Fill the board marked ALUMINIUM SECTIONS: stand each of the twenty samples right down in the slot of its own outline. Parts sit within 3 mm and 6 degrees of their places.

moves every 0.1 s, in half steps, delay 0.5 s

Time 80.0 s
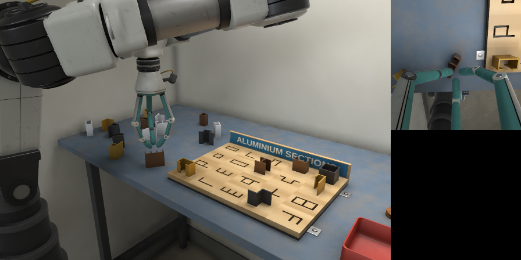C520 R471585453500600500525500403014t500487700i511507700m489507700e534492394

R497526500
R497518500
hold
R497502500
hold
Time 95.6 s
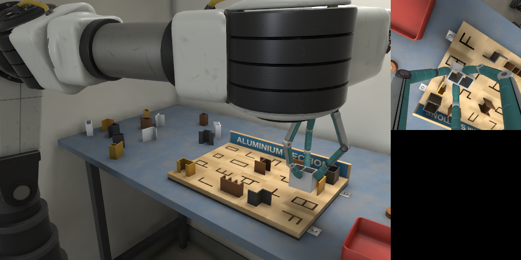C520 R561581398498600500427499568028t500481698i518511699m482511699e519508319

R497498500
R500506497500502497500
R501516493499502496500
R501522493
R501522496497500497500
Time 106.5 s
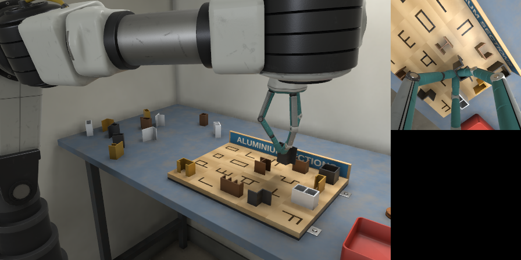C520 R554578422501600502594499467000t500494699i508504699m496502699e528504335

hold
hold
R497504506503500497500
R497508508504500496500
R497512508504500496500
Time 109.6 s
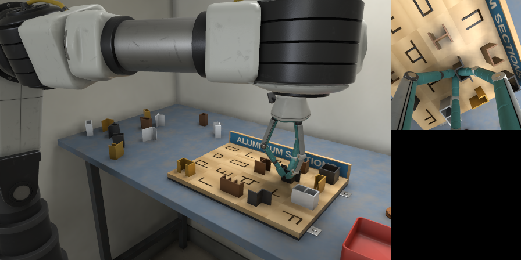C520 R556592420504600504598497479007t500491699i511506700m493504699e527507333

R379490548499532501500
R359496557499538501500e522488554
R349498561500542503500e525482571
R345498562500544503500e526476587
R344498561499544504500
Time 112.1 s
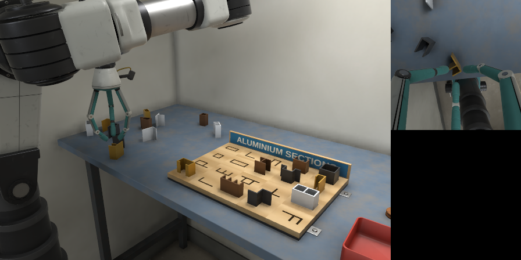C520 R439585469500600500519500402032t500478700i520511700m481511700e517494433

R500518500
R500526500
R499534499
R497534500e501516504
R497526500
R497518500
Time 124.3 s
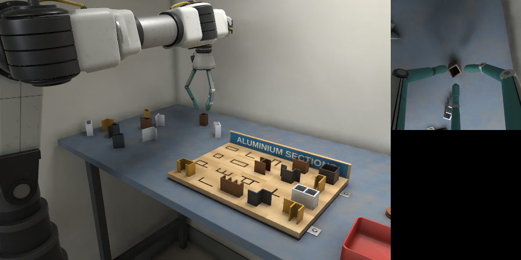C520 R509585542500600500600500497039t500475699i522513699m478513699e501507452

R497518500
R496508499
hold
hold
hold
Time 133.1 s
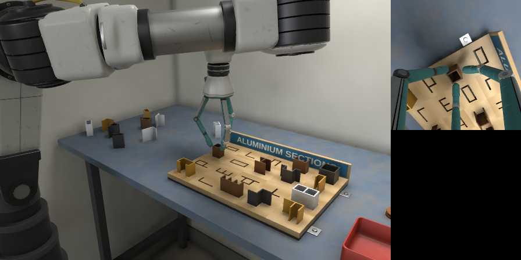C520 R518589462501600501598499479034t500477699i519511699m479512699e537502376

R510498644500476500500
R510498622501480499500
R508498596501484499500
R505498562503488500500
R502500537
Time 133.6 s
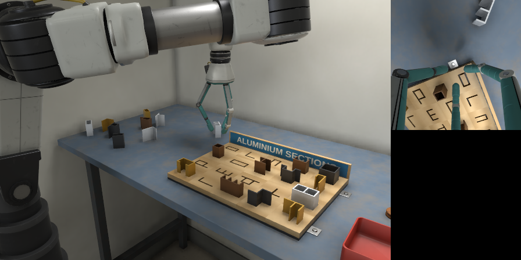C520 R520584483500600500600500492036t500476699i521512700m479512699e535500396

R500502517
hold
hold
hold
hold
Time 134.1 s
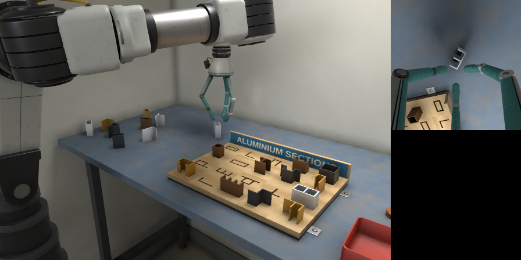C520 R523584508499600499600501506036t500476699i521512700m479512699e527502420

R497500500500498497500t500502501i497499500m502499501
R497506500t500507501i495497500m503498501
R496516499t500504500m504498500
R496526499500498500500t500506500i496497500m505497500
R497532500t500503499i498499499m503498499
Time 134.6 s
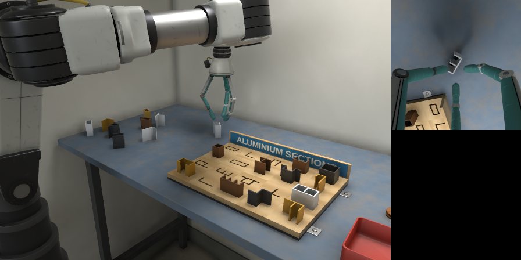C520 R523585510499600500600501507036t500476699i521512700m479512699e526503421

R497532500500498500500t500507498i493496497m507496497
R497526500t500501500i498499500m502499500
R497518500t500504499i495497499m505497499
R497508500t500498501i502501502m498501502
hold
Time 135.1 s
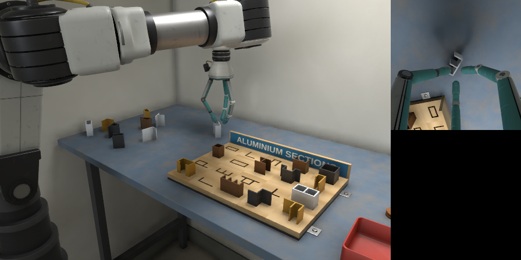C520 R523588510500600500600500509023t500483700i515509700m484509700e526504421

Rm498501501
hold
hold
Rt500505500i495497500m505497500
hold
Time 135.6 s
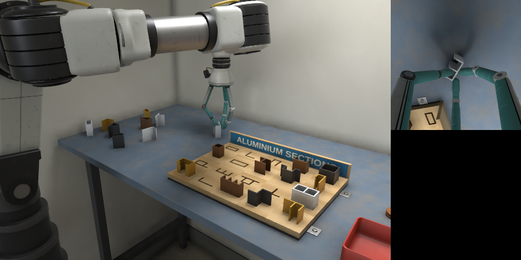C520 R523593510500600500600500509015t500486699i512507699m488507699e526507422

Rt500505500i495497500m505497500
Rt500505500i495497500m505497500
Rt500505500i495497500m505497500
Rt500499500i495497500m501499500
Rt500505498i495496497m505496497
Rt500510496i491493495m510493495
Rt500511496m511494495
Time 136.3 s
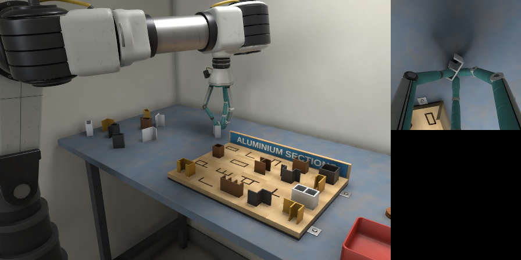C520 R523593510500600500600500509006t500490700i508505700m492505700e526507422

Rm510493496
Rt500509497i491493496
hold
hold
R497488500
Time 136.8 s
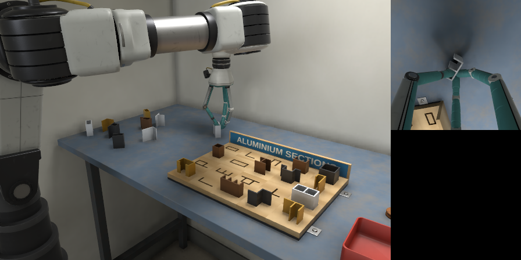C520 R523593510500600500600500509001t500492699i505503700m495503699e526507422

R499476499
R497454494500504500500
R496438487500510500500i492493496m509492496
R493428473500524500500
R493428456500540500500e517460458
R491442436500558500500e523462441
R489462418500574500500e528470425
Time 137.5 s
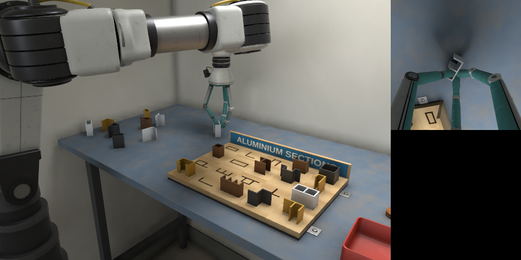C520 R523592510500600500600500509000t500492699i505503700m495503699e526507422

R487480407500586500500e529480415
R487492398500594500500e528484408
R487496395499598501500i492492496m508492496
R485498394499598501500
R485496394499600501500
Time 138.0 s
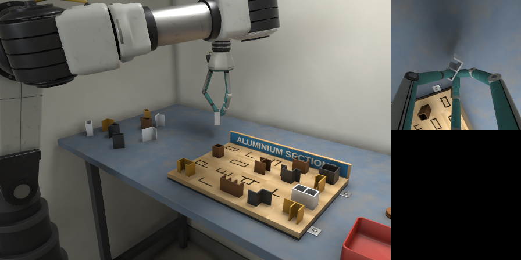C520 R522578504500600501599500488000t500492699i505503700m495503699e529499414

R485498394500600500500
R485498394500600500500
R485498394500598500500
R485498394499598501500e500500400
R485498397497598500500e495502401
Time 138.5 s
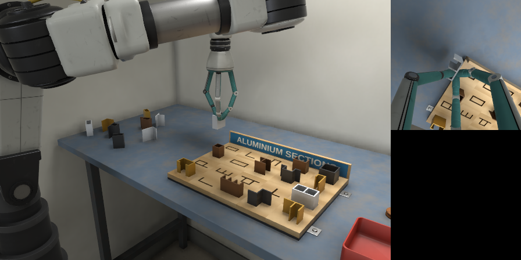C520 R520576482501600501569500428000t500492699i505503700m495503699e535494394

R485496399497596500500e491502402
R485498405497590500500e488506405
R488504416499578501500i493493496m507491496
R489512432499564501500
R492524455499544499500
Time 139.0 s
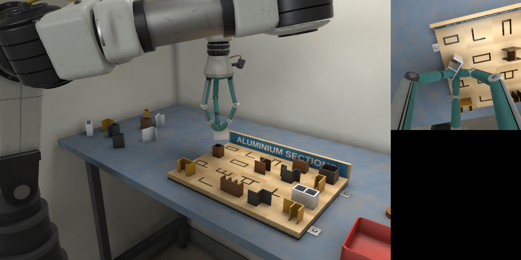C520 R517576458501600501502501400000t500492699i505503700m495503699e536494372

R493532470499528499500
R494530486499514499500
R496522496
R497512500
Ri494492497
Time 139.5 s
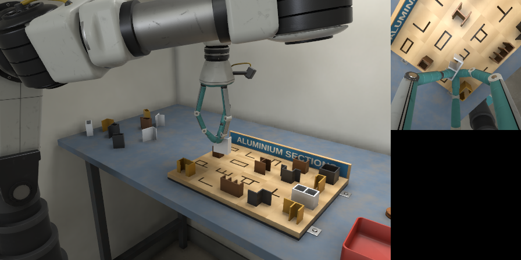C520 R515577439501600500442501419000t500491699i505503699m495503699e534496353

hold
hold
R503504500i490494495m510494495
R506512500501498499500
R507518499
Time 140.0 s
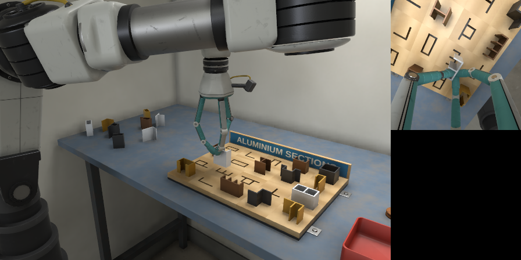C520 R514583435501600499432500427000t500491699i505503699m495503699e533498350

R503516500
R500514500
R497512500
R497510500
R497510500
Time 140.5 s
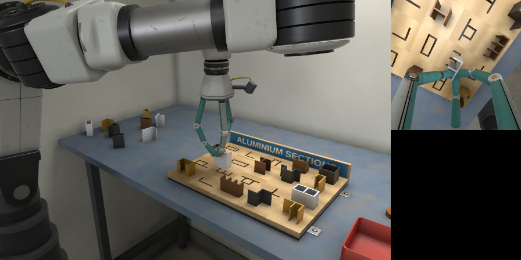C520 R515585435501600499432500427000t500492699i505503699m496503699e533499350

R497510500
R497510500
R497510500
R497510500
R497508500
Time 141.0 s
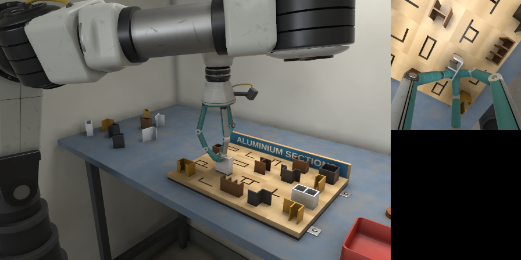C520 R516588435502600500432501426000t500492699i505503699m496503699e533500350

hold
R497500500
hold
hold
R497500500t500505498i495497498m505497498
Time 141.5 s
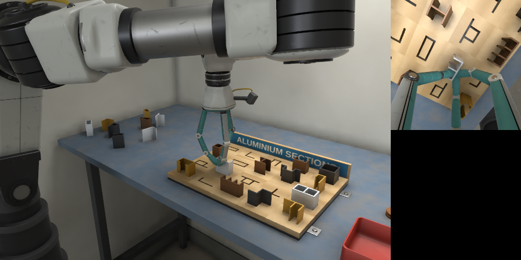C520 R516591435502600500432501426000t500492699i505503699m496503699e534501350

Rt500500499i500500501m500500501
Rt500499500i501500500m499500500
Rt500498500i501500499m499500499
Rt500498500i502501499m498501499
R496496501t500498500i502501500m498501500
R496488501t500493500i508504500m492504500
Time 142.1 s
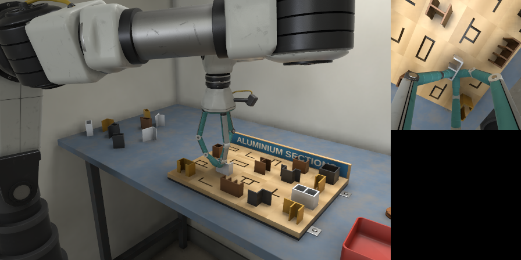C520 R516592435502600500432501426000t500492699i505503699m495503699e534502350

R494476503t500495500
R487464513500498500500
R476458527500496500500e504478524
R460464548500492500500e509474552
R444476569500490500500e512472584
R426490590500486500500
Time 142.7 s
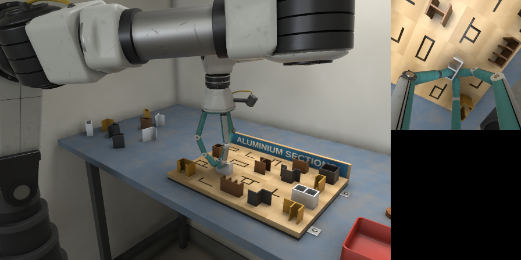C520 R515592435502600500432501426011t500486699i509506699m491506699e534502350

R414494607500482500500
R404498616500480503500
R400498621500480503500e490490653
R400498621501480501500e477494654
R400498621501480501500e466494651
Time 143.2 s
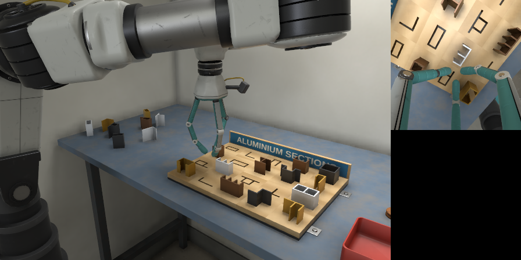C520 R510585442502600500435501424021t500483699i514508699m486508699e535497359

R400498621501480501500
R400498621501482501500
R401498616501482501500
R406498612501482501500
R418498597501484501500
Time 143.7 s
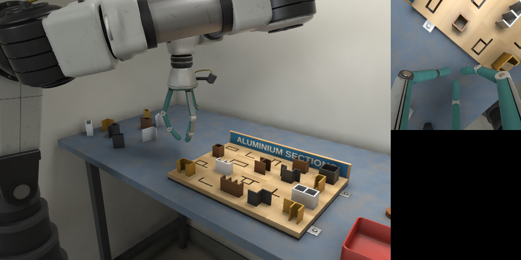C520 R491585467501600499447500415021t500483699i514508699m486508699e535493393

R433498580503486500500
R453498555503490500500
R469498536
R483498517
hold
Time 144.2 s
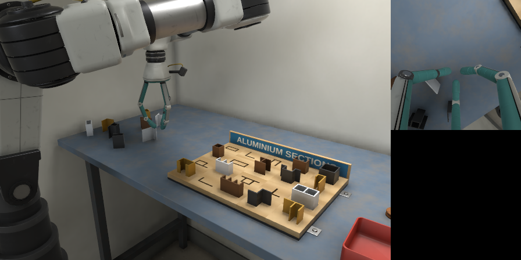C520 R470585493500600499460499409021t500483699i514508699m486508699e523494425

hold
hold
hold
R499502501
R500508500
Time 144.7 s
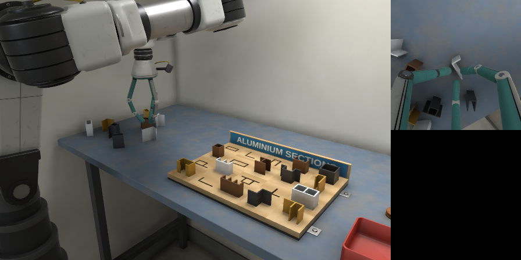C520 R460585505500600500466500406021t500483699i514508699m486508699e515496437

R499520499499498499500
R499528499
R497534500e499514504
R497532500
R496526501
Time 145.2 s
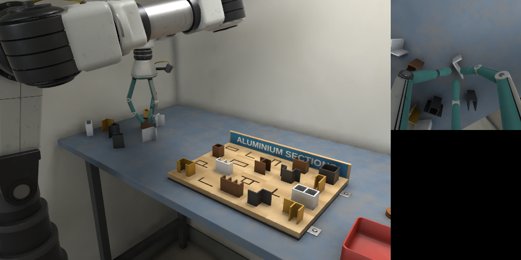C520 R460585506500600500466500406021t500483699i514508699m486508699e515496437

R496518499
hold
R497502500
hold
hold
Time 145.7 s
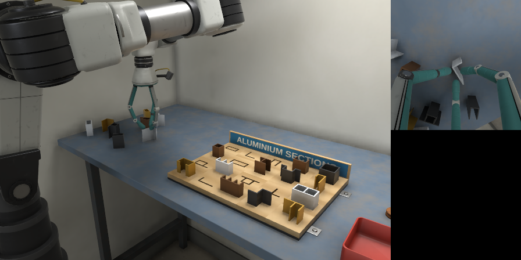C520 R460591505500600499467499406021t500483699i514508699m486508699e514498438

Rt500505500i496498500m503498500
hold
Rt500505500i496498500m503498500
Rt500505500i496498500m503498500
Rt500505500i496498500m503498500
Rt500505500i496498500m503498500
Rt500505500i501500500m503498500
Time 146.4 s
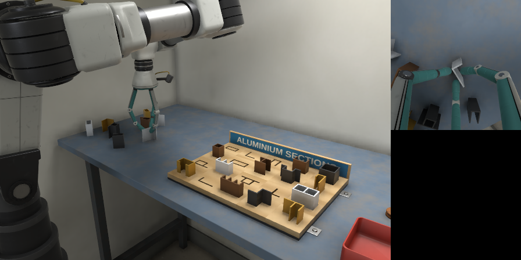C520 R460593505500600499467500406019t500485699i513508699m486508699e514500438

Rt500499500i501500500m504498501
hold
Rm505498500
Rt500505499i495497498m504498498
Rt500510497i490494496m509496495
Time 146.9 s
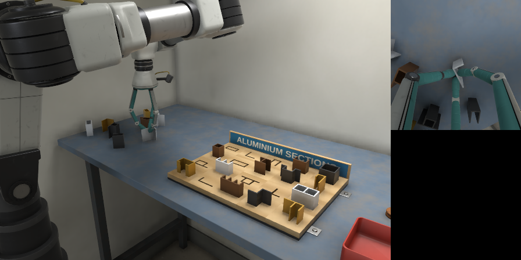C520 R460593506500600499467500406005t500493700i508505700m491505699e514500438

Rt500510497i489493496m509495495
hold
Ri490494496
hold
hold
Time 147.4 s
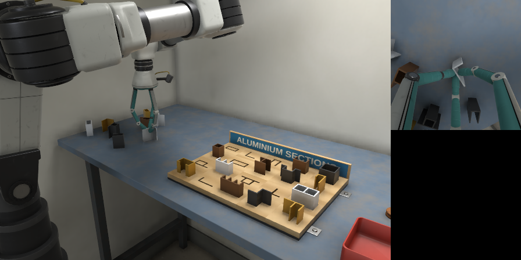C520 R460593505500600499467500406003t500493700i509505700m495502700e514500438

R497488500
R499476499
R503452492500496500500
R509434477500488500500
R520426455500474500500
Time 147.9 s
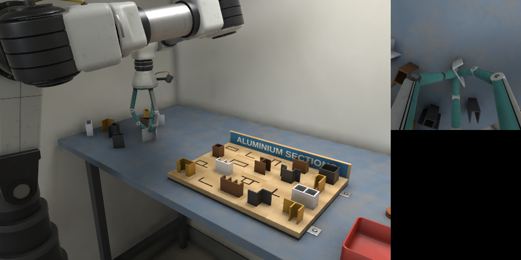C520 R460593505500600499467500406000t500495699i508505699m495503699e514500438

R533434431500462500500
R550456403501446499500
R562476380501432499500
R571488363499422499500e571498361
R572494356499418499500e565502346
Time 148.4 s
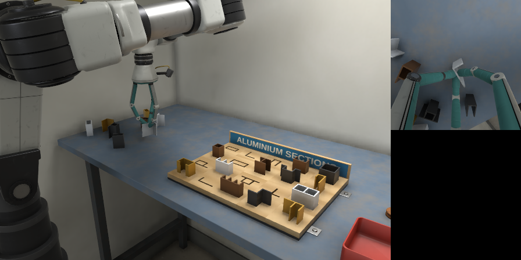C520 R461587504500600500469500405000t500495699i508505699m495503699e515496436

R572498354499418499500
R572500354499418499500
R574498355499416499500
R574496355499416499500
R574498355499416499500e498526298
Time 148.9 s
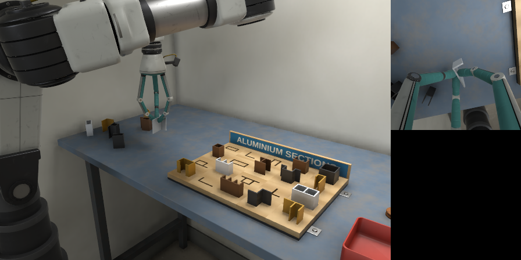C520 R472578483500600501510501401000t500495699i508505699m495503699e528492415

R571498358499418499500
R563498371500426500500
R553500389500436500500
R542508417500452500500
R527516442499464499500
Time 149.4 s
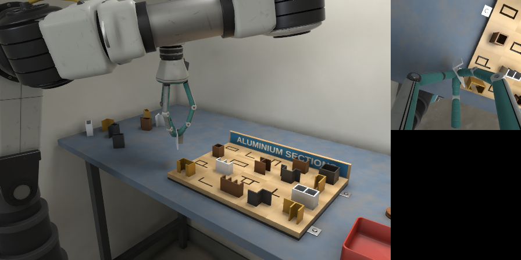C520 R488578451500600502566501425000t500495699i508505699m496503699e537496376

R514520469
R504518487499490499500
R500512497
hold
hold
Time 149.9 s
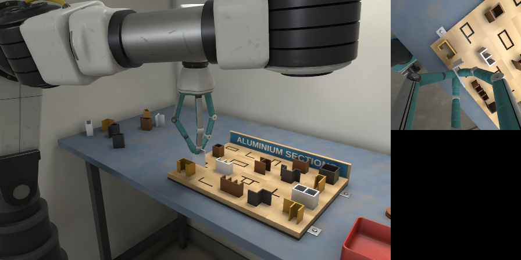C520 R502578424499600503595502469000t500495699i508505699m495503699e529503338

hold
R499508504
R500516508501498499500
R500524508
R499522507
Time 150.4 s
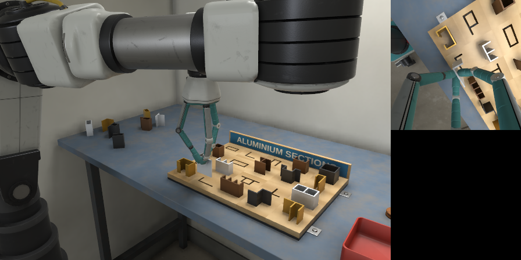C520 R504582420499600503597501478000t500495699i508505699m495503699e527505333

R497520503
R497516503
R499514501
R497510500
R497510500
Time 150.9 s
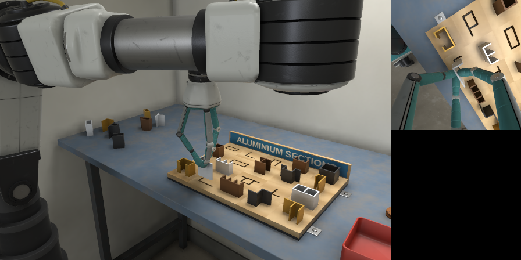C520 R505585421500600503598501478000t500495699i508505699m495503699e528506334

R497510500
R497512500
R497510500
R497508500
hold
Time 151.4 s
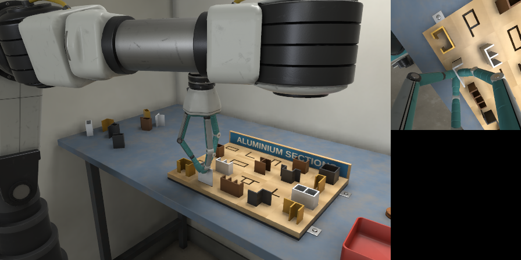C520 R505589421500600503598501478000t500495699i508505699m495503699e528507334

hold
hold
R497500500t500506498i493495497m507496497
Rt500502499i497498499m502499499
Rt500499500i501500500m499500500
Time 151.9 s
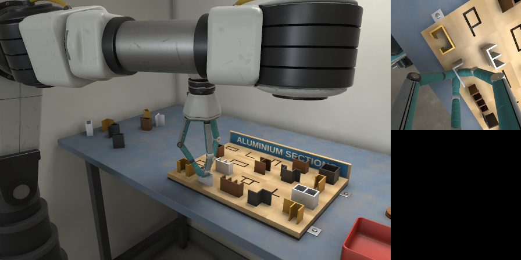C520 R505592421500600503598501478000t500495699i508505699m495503699e528508334

Rt500499500i501501500m499501500
Rt500498500i501501500m499501500
Rt500498500i502501500m498501500
R496488501t500493500i504502500m495503500
R493476504t500488500i509505500m490506500
R484462515t500485500i513507500m487508500
R473456529t500489500i509505500m489506500e514478531
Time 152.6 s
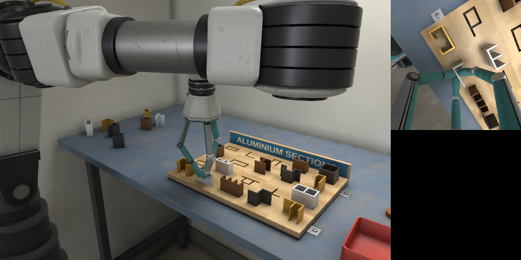C520 R505592421500600503598501478004t500494699i510506700m494504699e528508334

R453464552t500494500i504502500e526472570
R436480571e534470604
R416492594
R404496611500502500500
R394498621e518478693
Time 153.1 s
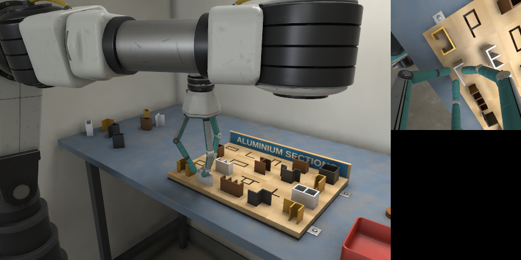C520 R504589422500600503598501478028t500480699i519511700m484510699e528507335

R391498623499502501500
R390498622
R390498622
R390498622500500500500e453494672
R390498622
